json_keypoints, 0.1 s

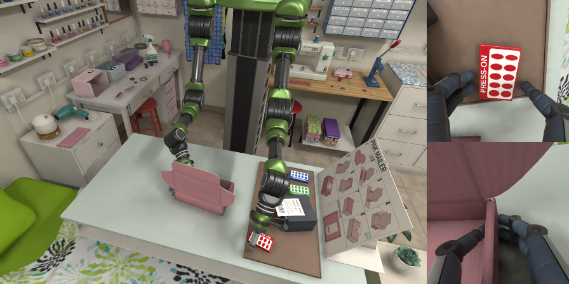R 742 2 332, 71 9 -70, 13 -99 0, 6, tips 0 -16 144, 12 7 147, -12 7 145. L 789 376 335, 0 0 -100, 100 -7 0, 71, tips 0 45 146, 12 -44 146, -12 -43 146. Base. Camera 1283 421 1156, -70 -33 -63, -43 90 2
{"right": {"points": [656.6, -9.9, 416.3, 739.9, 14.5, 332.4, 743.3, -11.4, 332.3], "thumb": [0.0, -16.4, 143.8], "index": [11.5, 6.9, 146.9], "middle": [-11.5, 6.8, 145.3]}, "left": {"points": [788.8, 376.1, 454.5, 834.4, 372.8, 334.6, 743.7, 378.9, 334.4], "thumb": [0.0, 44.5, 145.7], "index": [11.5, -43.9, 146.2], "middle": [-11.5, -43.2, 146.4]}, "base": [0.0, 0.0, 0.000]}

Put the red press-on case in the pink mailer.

{"right": {"points": [656.8, -9.7, 414.6, 740.2, 11.7, 330.4, 742.8, -8.1, 330.4], "thumb": [0.0, -13.2, 142.5], "index": [11.5, 0.2, 143.7], "middle": [-11.5, 5.0, 144.1]}, "left": {"points": [788.8, 376.2, 453.5, 829.6, 373.4, 333.6, 748.6, 378.8, 333.4], "thumb": [0.0, 39.5, 145.7], "index": [11.5, -38.9, 146.2], "middle": [-11.5, -38.3, 146.4]}, "base": [0.0, -0.2, 0.000]}
